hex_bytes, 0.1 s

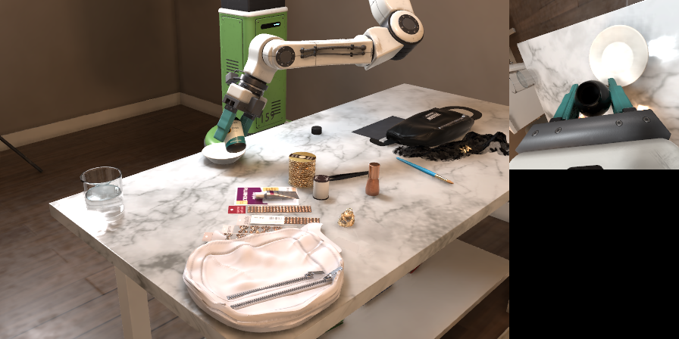R -67 475 1241, -43 87 -25, 59 48 65, 51. Camera 1209, 0 41 91, 100 1 0

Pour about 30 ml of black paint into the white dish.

7F07E382B84478F8458FB
